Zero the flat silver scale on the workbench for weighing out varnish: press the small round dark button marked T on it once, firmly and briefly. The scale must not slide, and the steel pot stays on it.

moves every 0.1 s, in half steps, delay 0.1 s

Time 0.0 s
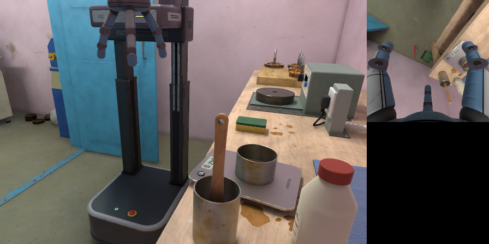C521 R471515395500600500594500466142t500418647i571541647m429541647e466454419

hold
Rt500508503i497498502m503498502
Rt500537510i482492507m517490507
Rt500569507i462482510m536479510
Rt500590489i451476507m546472507
Rt500578476i456478502m542475502
Rt500545479i473486499m526484499
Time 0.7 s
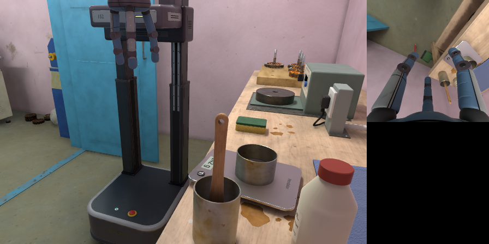C521 R471515395500600500594500466058t500484655i540526656m459524656e466454419

Ri493497500m506497500
Rt500505496i499499499m502499499
Rt500491506i492494491m505498492
Rt500481511i495493474m507497475
Rt500476511i502497458m501500458
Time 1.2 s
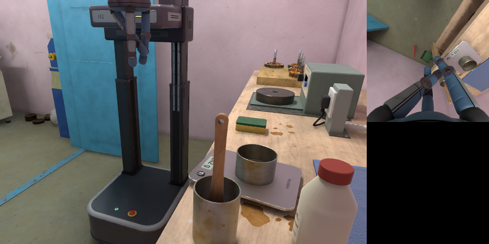C521 R471515395500600500594500466026t500528635i513512654m484509654e466454419

Ri506501465m495503464
Rt500485506i504504477m496505475
Rt500492503i502502489m497503492
Rt500494502i503502495m498501496
hold
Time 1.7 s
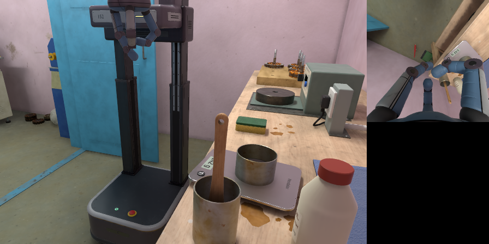C521 R471515395500600500594500466010t500505645i514508611m485509611e466454419

R513500490500498500500
R535500477500496500500
R562500460500494500500
R583500447500492500500
R597500440500490500500
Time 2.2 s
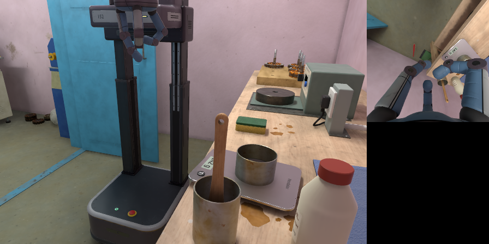C521 R475515392500600500595500468009t500500647i516510609m484509609e471454415

R601500438500488500500
R601500438500488500500
R599500437500488500500
R588500443498490499500
R571500455498492499500
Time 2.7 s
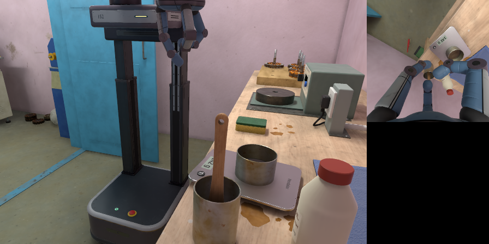C521 R498515379499600500597501476009t500500647i516510609m484509609e492454401

R544500472
R521500487
R505500497
hold
hold
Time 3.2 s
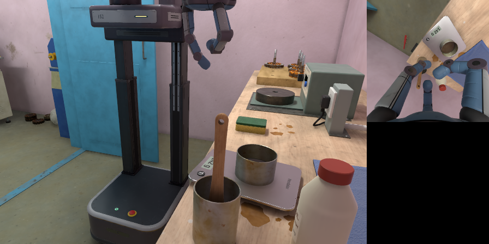C521 R510515371500600500598500480009t500500647i516510609m484509609e501454394

hold
R500506500e498506499
R500516500e500516497
R500530500e500530497
R500544500e500542497
R500554500e500550497
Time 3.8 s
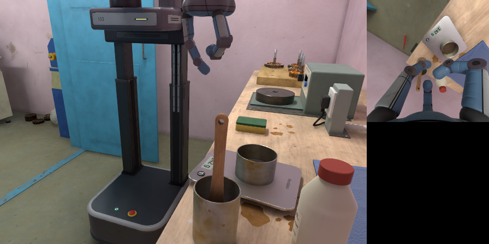C521 R510519371500600500598500480009t500500647i516510609m484509609e501456394

R500564500e500552497
R500566500e500552497
R500564500e500552497
R500566500500498500500e500552497
R500564500e498552499
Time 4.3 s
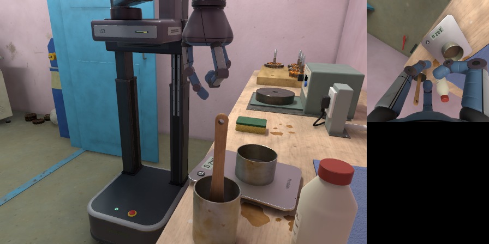C521 R510531371500600500598500480009t500500647i516510609m484509609e501468394

R500564500e498552499
R500566500e498552499
R500564500e498552499
R500566500e498552499
R500564500e498552499
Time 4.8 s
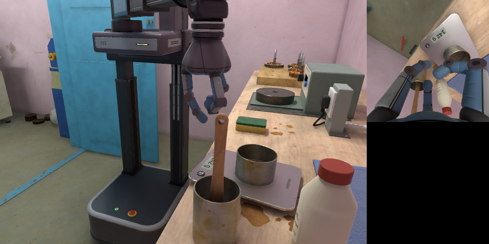C521 R510544371500600500598500481009t500500647i516510609m484509609e501481394

R500566500e498552499
R499564502e498552499
R499566502e498552499
R500564500e498552499
R500560500e500552497
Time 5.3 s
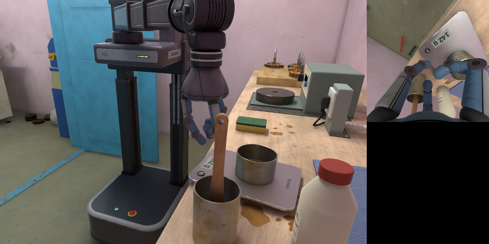C521 R510556371500600500598500481009t500500647i516510609m484509609e501493394

R500552500e500552497
R500538500e500538497
hold
hold
hold
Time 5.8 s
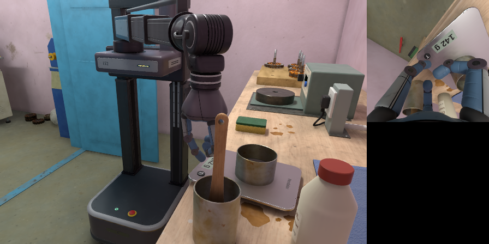C521 R510565371500600500598500481009t500500647i516510609m484509609e501503394

R500502500
R500516500e500516497
R500532500e500532497
R500546500e498544499
R500546500e498546499
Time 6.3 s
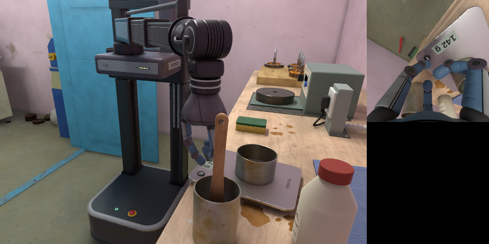C521 R510568371500600500598500481009t500500647i516510609m484509609e501506394

R500534500e498534499
hold
hold
R504504498t500496503
Rt500495503
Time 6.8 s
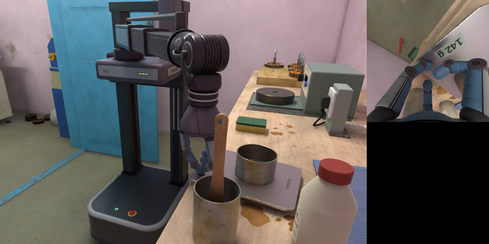C521 R509573371500600500598500481011t500504644i516510609m484509609e501512394

Rt500494504
Rt500493504
R507500498t500492505
R507492498t500491505e504490498
R504480498t500491505e504478498
R503464500t500492505e501464498
R499448502e501454498
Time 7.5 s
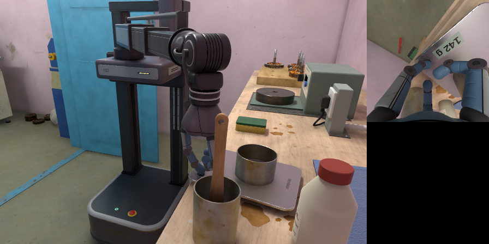C521 R510572371500600500598500481009t500500647i516510609m484509609e501511394

R500436500t500502499e501448498
R500434500t500505497e500446497
R500432500t500505497e500448497
R500434500e500448497
R500434500e500448497
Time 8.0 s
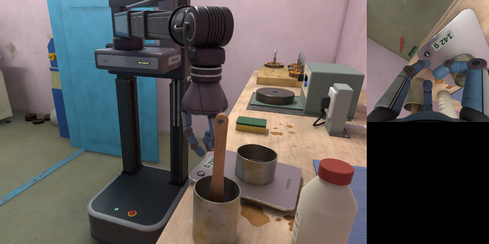C521 R510560371500600500598500481010t500499647i516510609m484509609e501499394

R500436500e500448497
R500434500e500448497
R500434500e500448497
R500434500e500448497
R500436500e500448497
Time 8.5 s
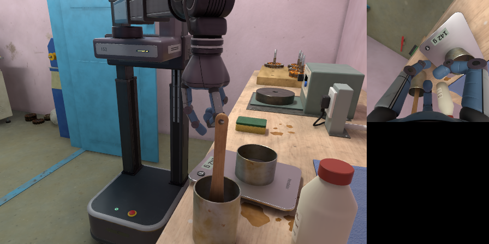C521 R510548371500600500598500481009t500500647i516510609m484509609e501486394

R500436500e500448497
R500440500e500448497
R500452500e500452497
R500468500e500468497
hold
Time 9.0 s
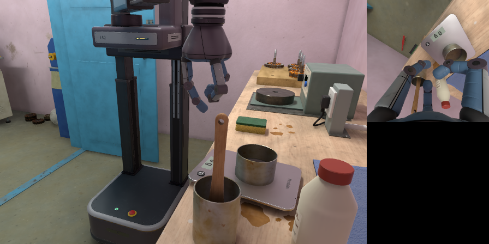C521 R510536371500600500598500481009t500500647i516510609m484509609e501474394

hold
hold
Rt500497502i501500503m499501503
Rt500479507i507504519m493504519
Rt500450508i527515536m474516536
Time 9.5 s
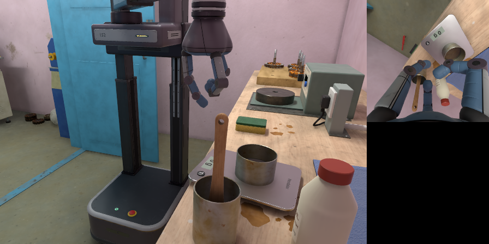C521 R510534371500600500598500481011t500498648i517510610m483510611e501472394

Rt500432500i546527534m454527534
Rt500440493i543525519m457525519
Ri527516504
Ri514508498m486508498
Rt500496498
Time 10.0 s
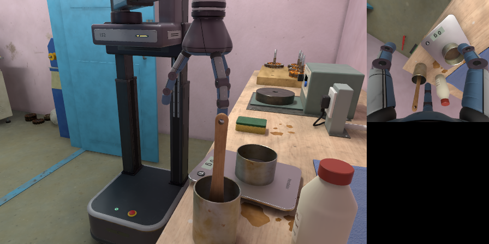C521 R510534371500600500598500481135t500422649i564537648m436537648e501472394

hold
hold
hold
hold
hold
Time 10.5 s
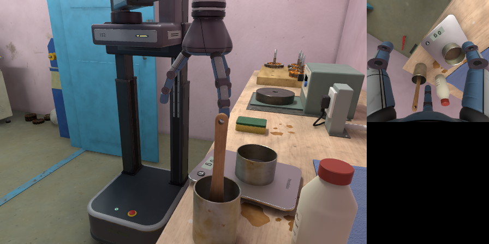C521 R510534371500600500598500481142t500418647i571541647m429541647e501472394

hold
hold
hold
hold
hold
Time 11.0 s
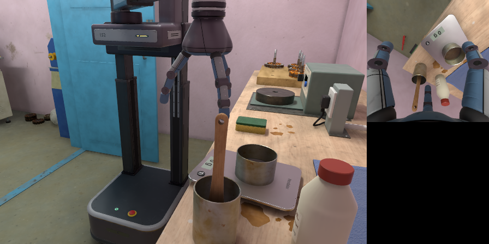C521 R510534371500600500598500481142t500418647i571541647m429541647e501472394

done
